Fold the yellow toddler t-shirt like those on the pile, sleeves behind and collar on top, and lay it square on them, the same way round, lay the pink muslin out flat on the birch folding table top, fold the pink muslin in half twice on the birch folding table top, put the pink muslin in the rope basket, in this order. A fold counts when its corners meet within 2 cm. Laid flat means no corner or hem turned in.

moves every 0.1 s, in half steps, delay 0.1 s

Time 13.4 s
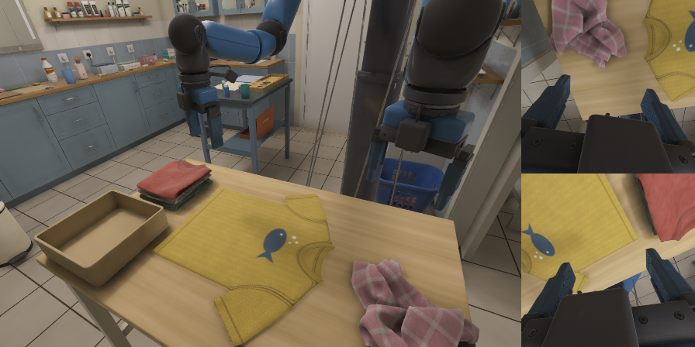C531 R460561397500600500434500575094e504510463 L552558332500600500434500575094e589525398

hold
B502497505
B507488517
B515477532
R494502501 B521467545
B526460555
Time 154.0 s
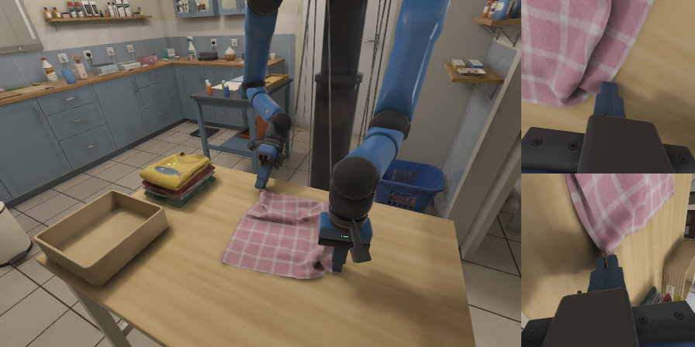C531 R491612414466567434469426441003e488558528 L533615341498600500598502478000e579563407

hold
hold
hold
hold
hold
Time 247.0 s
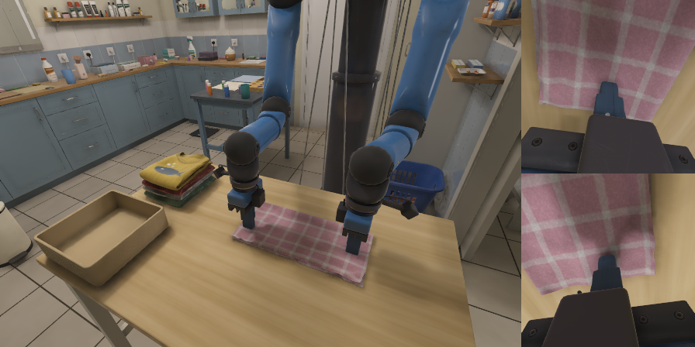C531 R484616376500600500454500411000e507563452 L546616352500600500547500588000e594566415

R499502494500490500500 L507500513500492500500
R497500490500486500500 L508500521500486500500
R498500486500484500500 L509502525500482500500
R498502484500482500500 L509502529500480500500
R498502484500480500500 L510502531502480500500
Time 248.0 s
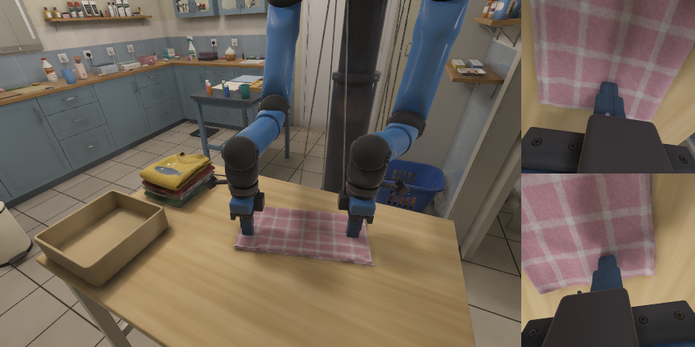C531 R484616370500600500483500401000e506559447 L550616365499600500517500598000e601569425

hold
hold
R500502500 L500500500
L500500502
R500500498500496500500 L501502506500496500500
R501502494500492500500 L503502510500492500500
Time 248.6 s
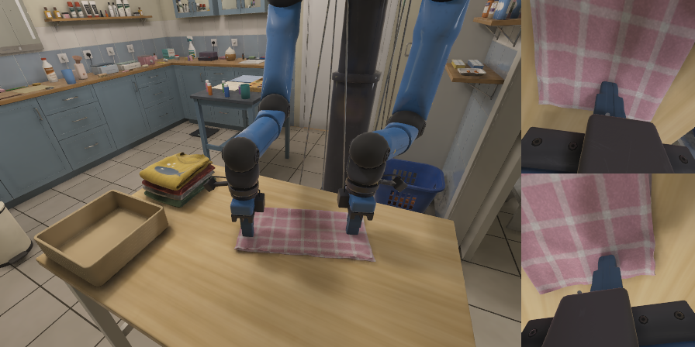C531 R484616369500600500486500401000e506559446 L550616367499600500514500599000e602570427

R503502490500488500500 L504500519502488500500
R506500487500484498500 L503500527502484502500
R506500485500480498500 L502500530502480502500
R508502485498478500500 L502502532502480500500
R510502485498478500500 L500502532502480500500
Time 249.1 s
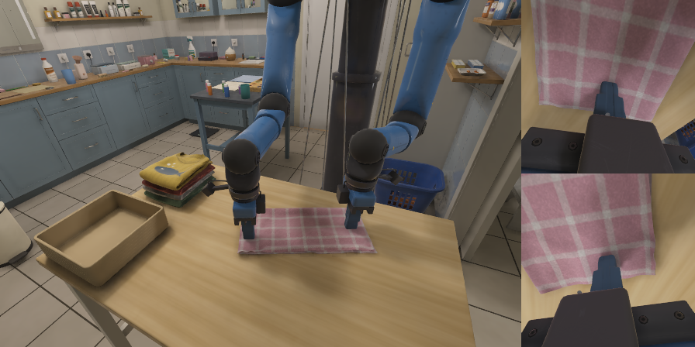C531 R485616366500600501499501400000e506557443 L551616373498600501501499600000e605571431

R510500485500480500500 L500500534502478502500
R510502483500480500500 L500500534502478502500
R512502483500478500500 L498502532502478502500
R514500486500478500500 L496502532502480502500
R514500487500478500500 L498500534504480502500
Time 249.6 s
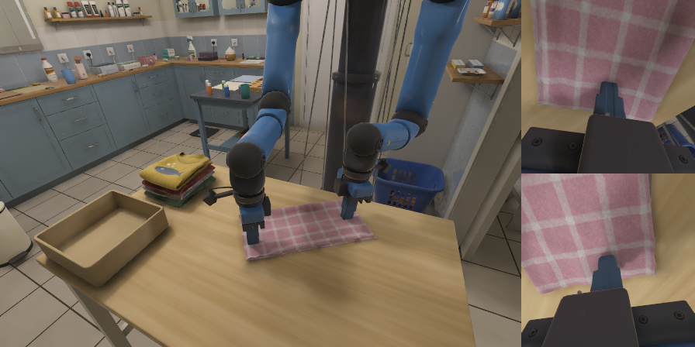C531 R487616362500600500520500402000e506555439 L551616382496600501480498598000e609572436

R516502488500478500500 L496500534504478502500
R516502488500480500500 L494502532504478502500
R516500488500480500500 L495502530504480502500
R518502488500478498500 L494500532504480502500
R520502488500478498500 L492502531504478502500
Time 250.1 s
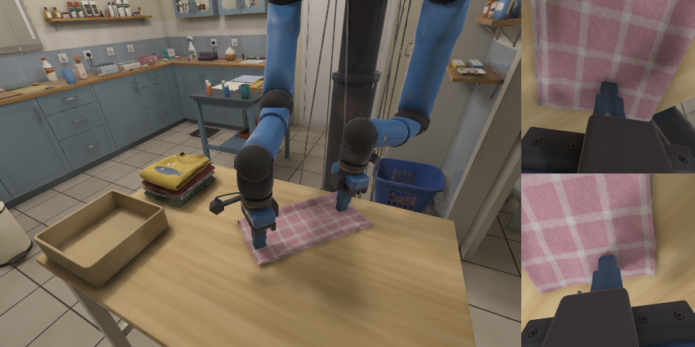C531 R491616359499600500539500408000e508553437 L549616391494600503461495592000e613572440

R519500490500480500500 L492502531504478502500
R519502490500480500500 L490502531504480502500
R521502490500478500500 L491502529504480502500
R523500493500478500500 L491502529504478502500
R523500493500480500500 L489502529506478503500
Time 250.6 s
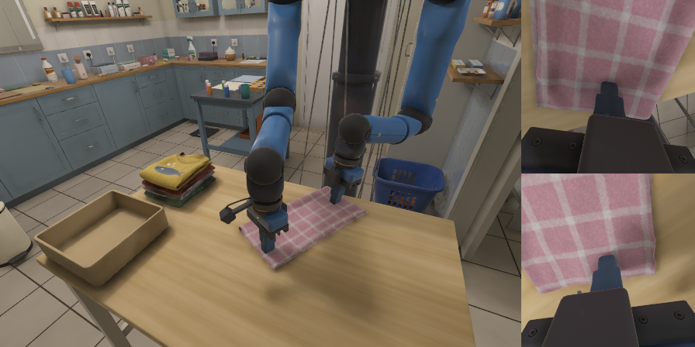C531 R497616356500600500557501418000e510552434 L547616399491600504443492582000e616572442

R523502493500480498500 L487502527506480503500
R523502493500478498500 L487502527506480503500
R525502495500478500500 L485502526505480505500
R527502497500478500500 L485502526505480505500
R527502497500480500500 L485502526506478503500
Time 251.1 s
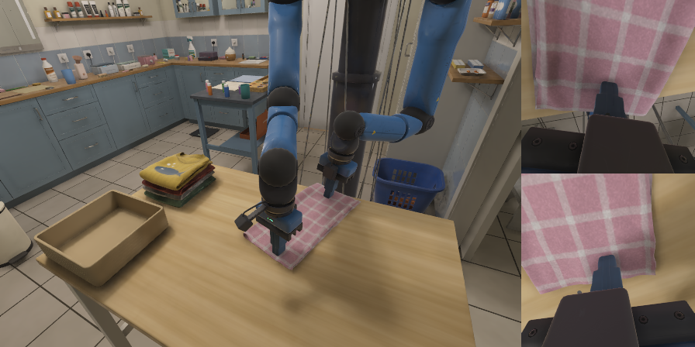C531 R503616354500600500573500431000e512551433 L544616407488599506428487568000e618572443

R526502499500480500500 L485502524506478503500
R526502499500478500500 L483502522506480503500
R526502501500478498500 L483502522506480503500
R520502500500484498500 L486502518506484503500
R516502502500490500500 L488502513504488502500
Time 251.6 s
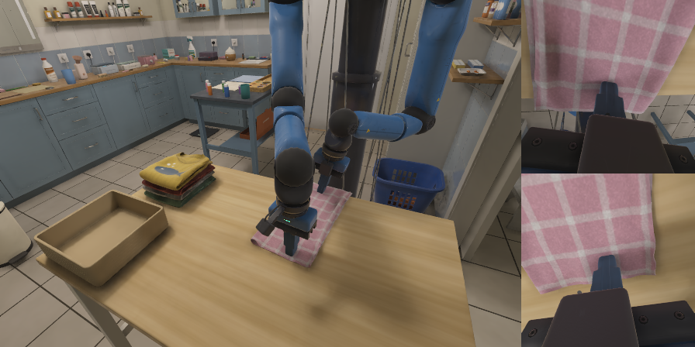C531 R511616353500600500585500448000e515551433 L540616413484598508416482552000e620572443

R512502501500492500500 L493502507504492502500
R506502501 L496502504502496502500
R502502500500498500500
R502500500 L498500500
R500492500 L498492500
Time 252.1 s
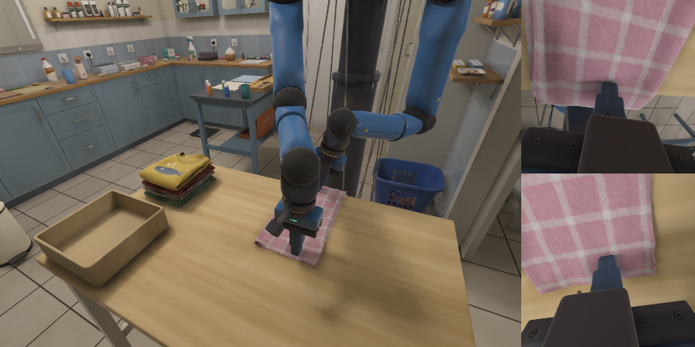C531 R513616354500600500589500453000e516551433 L538616415482598509413480546000e620572443

R498480500 L498482500
R498468500 L500470500
R500464500 L500464500
R500476500 L500476500
hold
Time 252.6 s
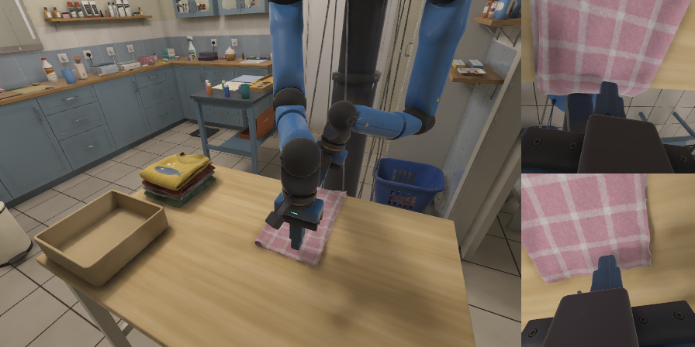C531 R513610354500600500589500453000e517552433 L538610415482598509413479546000e619572443

R500500500 L500500500
hold
hold
R497498512498506500540 L504498498496506500540
R493494525498512500540 L508496497492514501540
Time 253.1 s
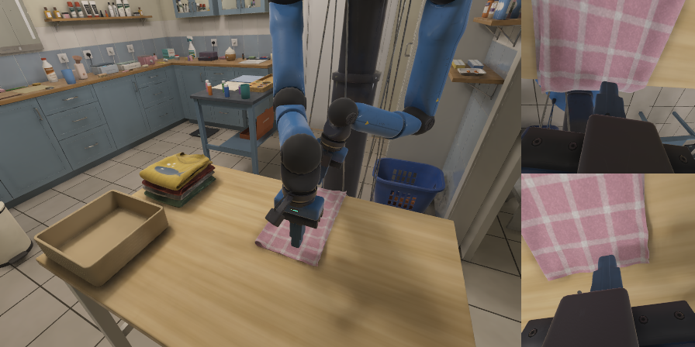C531 R513609354500600500588500453000e517551433 L538609415482598509413479546000e619572443

R489492539496518502540 L513492495488522501540
R486490549494524501540 L515490494484528500540
R487490555494526501540 L517492492482530500540
R491492555494528503540 L517492492482530502540
R496494554494528503540 L517494492482530500535
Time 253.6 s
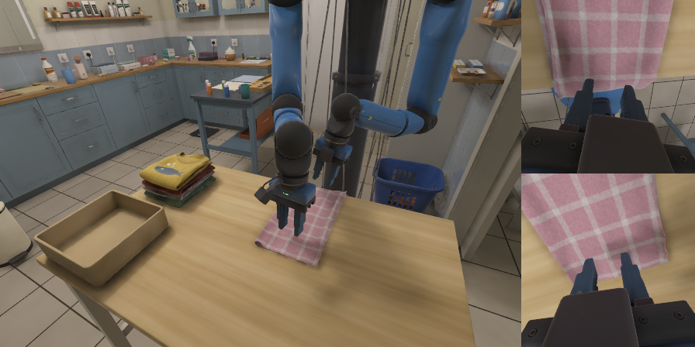C531 R510607364499600495578498438040e516560446 L541607414482598501426486565045e622571444

R498494552494528501500 L515496494482530500500
R500496552492528499500 L515498494482530498500
R504496555490530499500 L515496494483528494500
R505496557488532499500 L517498494483528492500
R507498557488534501500 L517498494483528494500
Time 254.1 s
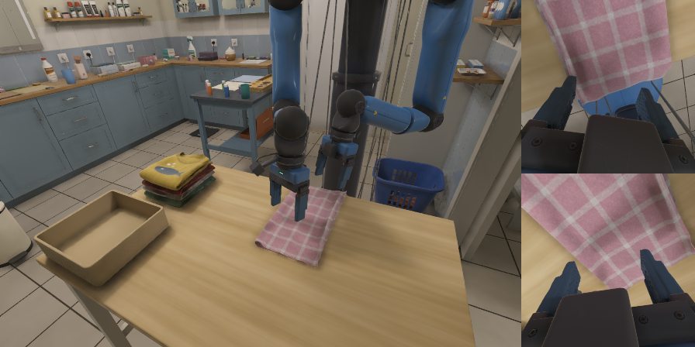C531 R510605379495599488558493419080e517568463 L546606412483598489447500585080e627571446

R509498557488534501500 L517498496483528494500
R511498560486532498500 L515498496483528494500
R511498558486532498500 L515498496483526494500
R513498558488532499500 L515498496483526494500
R516498554488532499500 L513498495483528494500
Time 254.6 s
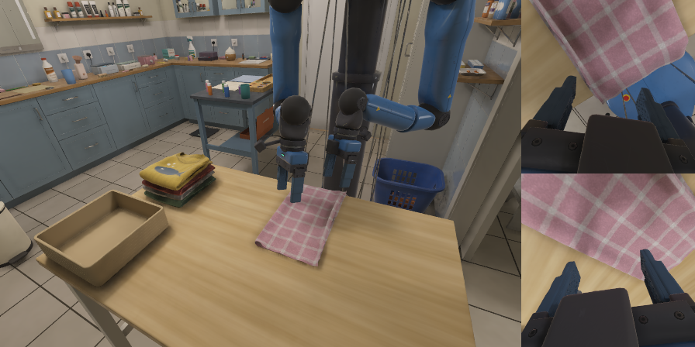C531 R512604396490597477530481406080e519572485 L550605410484596477472518594080e633570446

R518498552488532499500 L510498497483528494500
R521500547486532498500 L510500499483528494500
R523502545484530496500 L508500499483528494500
R523502543481530494500 L508500499481528492500
R523504541481530494500 L508502501481528492500
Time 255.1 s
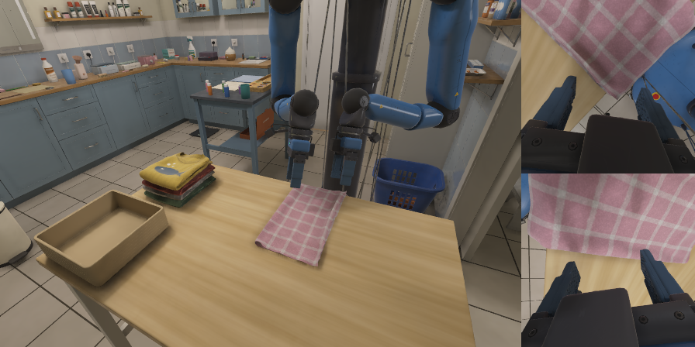C531 R518604409484594468500468405080e517571504 L553605409482592466500534594080e640568446

R521508541481528494500 L508506503483528494500
R521510541481528494500 L506506503483528494500
R521510541481530494500 L506506503483530494500
R520510539481528494500 L506508503483528494500
R517508530484522496500 L506506503485522494500
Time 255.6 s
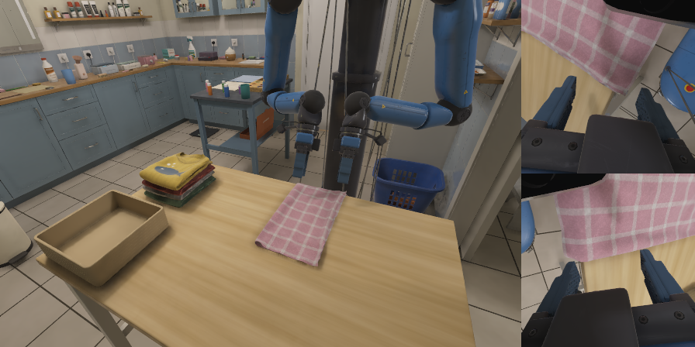C531 R524606421478587456472452417080e507566520 L555606410477587456527549583080e647566444

R512506521490516497500 L502504502491516495500
R505504511494508497500 L500502500496508498500
L500500500498502500500
hold
hold
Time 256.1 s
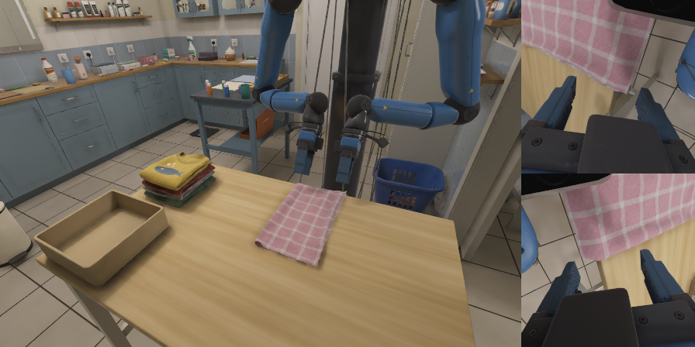C531 R526608426475584451461445426080e499564522 L555607410475584452539555574080e650564442

R500504498502500500512 L500504498500500500512
R500508498 L500510498
R498514496500500500500 L500514496
R499518494 L499518494
R498518496 L497518494
